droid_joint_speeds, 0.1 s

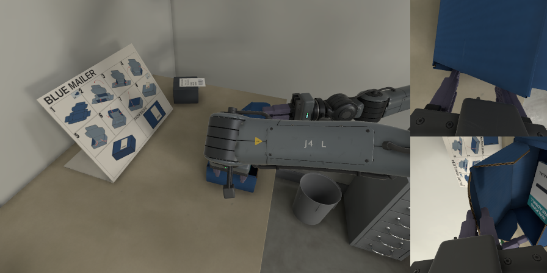R joints -16 -1 -25 100 12 -1 86, 506 -45 182, 97 22 -12, -12 1 -99, 10. L joints 50 12 -42 37 -73 -29 -3, 578 119 76, -2 -36 -93, -100 5 0, 60. Torso joints 608. Base. Camera 551 550 582, 17 -73 -66, -97 -25 2

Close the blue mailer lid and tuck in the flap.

[0.00, 0.00, 0.00, 0.00, 0.00, 0.00, 0.00, 0.57, 0.00, 0.00, 0.00, 0.00, 0.00, 0.00, 0.00, 0.36, 0.000, 0.000, 0.000, 0.00]
